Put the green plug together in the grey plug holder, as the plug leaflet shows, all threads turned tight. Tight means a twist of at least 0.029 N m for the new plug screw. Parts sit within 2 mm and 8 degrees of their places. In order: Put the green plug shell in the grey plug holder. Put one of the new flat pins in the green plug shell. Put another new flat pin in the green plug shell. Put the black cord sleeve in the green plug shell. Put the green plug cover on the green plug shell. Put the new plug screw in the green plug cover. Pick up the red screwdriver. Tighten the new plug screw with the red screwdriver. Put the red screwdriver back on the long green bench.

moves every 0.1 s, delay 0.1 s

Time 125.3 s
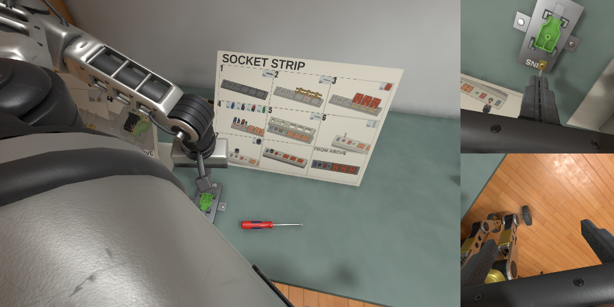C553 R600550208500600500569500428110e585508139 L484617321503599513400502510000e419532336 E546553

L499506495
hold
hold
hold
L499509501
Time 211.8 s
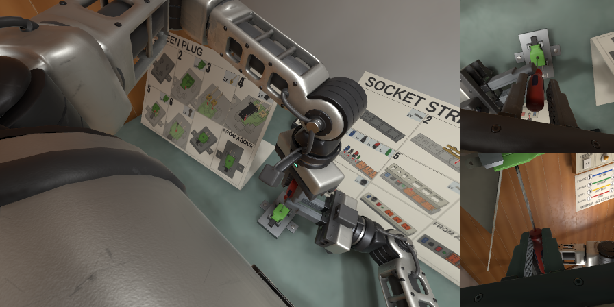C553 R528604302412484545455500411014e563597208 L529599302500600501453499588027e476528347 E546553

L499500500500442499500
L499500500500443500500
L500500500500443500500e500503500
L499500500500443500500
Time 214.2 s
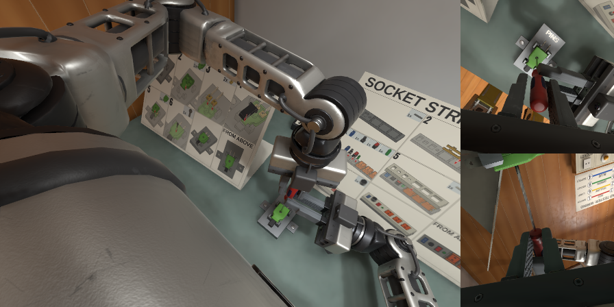C553 R528604302412484545454500411014e563597208 L529599301500600499598500480027e473537347 E546553

L501500500500467500500
L500500500500487500473
hold
hold
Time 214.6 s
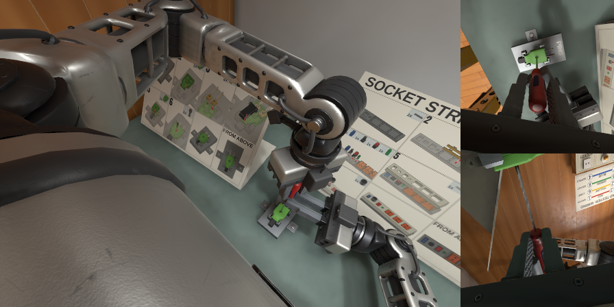C553 R528604302412484545455500411014e563597208 L529599301501600499595500531018e473539347 E546553

hold
R501500500500500500512
hold
hold
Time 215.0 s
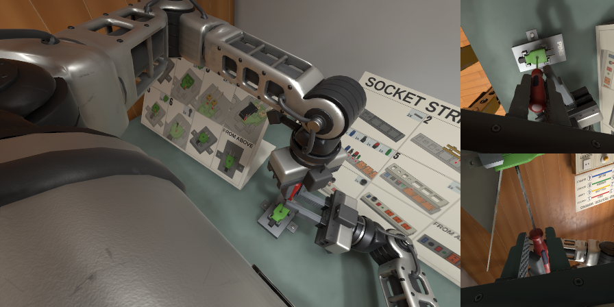C553 R528604302412485545455501411026e563597208 L529599301500600499595500531017e473539347 E546553

hold
L500501500500504500500
L500501500500524500500
L500502500500545500500e501494501
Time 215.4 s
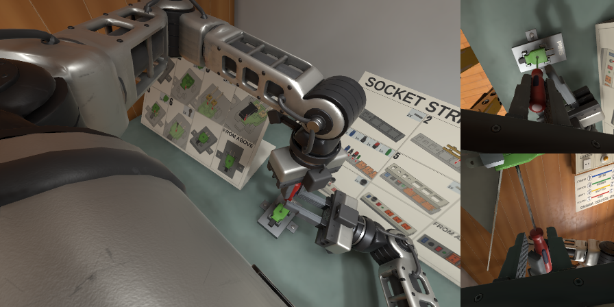C553 R528604302412484545455501411026e563597208 L529599301500600499597500525017e473539347 E546553

L500502500500555500500
L500502500500557500500
L500502501500557500500
L499502501500557499500e499494501
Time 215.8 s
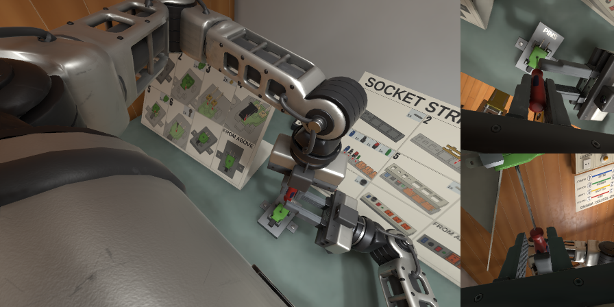C553 R528604302412484545455501411026e563597208 L529599301499600499586500448017e474537347 E546553

L500502501500558499500
L500502501500558500500
L501502501500557500500
L501502501500557500500e501494501
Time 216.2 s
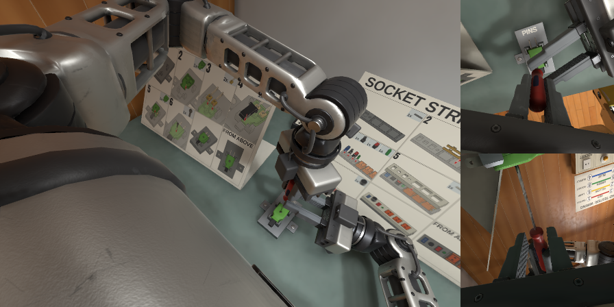C553 R528604302412484545455501411026e563597208 L528599301499600500518500402017e474535347 E546553

L501502501499558500500
L501502501499558500500
L501502501499557499500e499494501
L501502501499557499500
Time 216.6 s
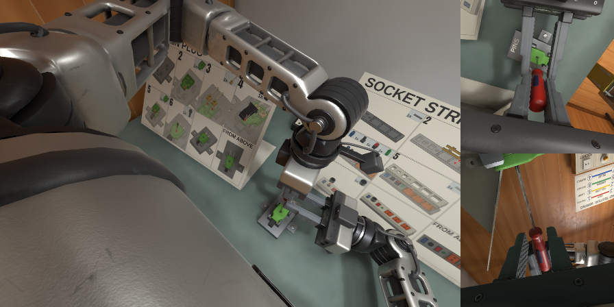C553 R528604302412484545455501411026e563597208 L529599302498600500438499421017e475533347 E546553

L501502501500558499500
L501502500500558500500
L501502500500557500500e502494500
L501502500499557500500
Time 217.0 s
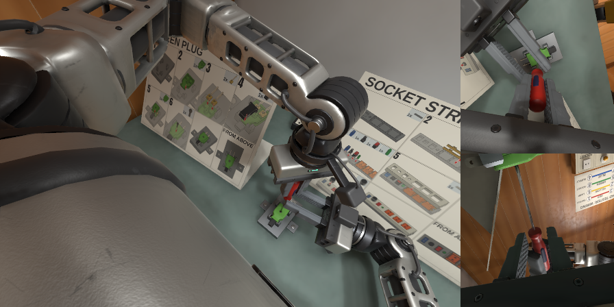C553 R528604302412484545455501411026e563597208 L529599302499600501400499494017e475530347 E546553

L501502500499558500500
L501502500500558500500
L501502500500557500500
L501502500500557500500e501494500
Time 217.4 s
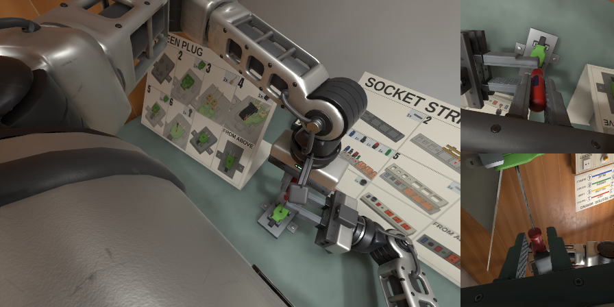C553 R528604302412484545455501411026e563597208 L529599302500600501429499571017e476528347 E546553

L501502500500558500500
L500502499500558500500
L500502499500557500500
L500502500500554500500
